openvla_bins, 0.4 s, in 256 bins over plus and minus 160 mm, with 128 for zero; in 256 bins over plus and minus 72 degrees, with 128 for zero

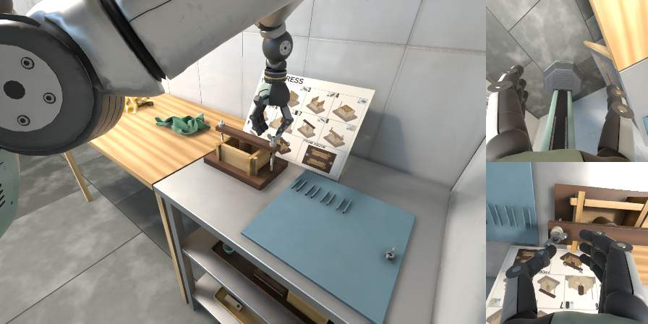R 87 -98 728, 0 83 56, -86 -28 42, 36, tips 0 -26 144, 23 28 146, 0 28 147, -23 28 146. L -500 -80 649, -1 83 55, 97 -12 19, 126, tips 0 76 145, 23 -74 147, 0 -74 147, -23 -74 147. Base. Camera 483, 0 -83 -55

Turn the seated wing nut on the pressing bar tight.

118 140 110 128 121 123 84 128 126 129 128 128 128 128 128 128 128 128 128 128 128 128 128 128 128 255 128 128 128 128 128 128 128 128 128 128 128 128 128 128 128
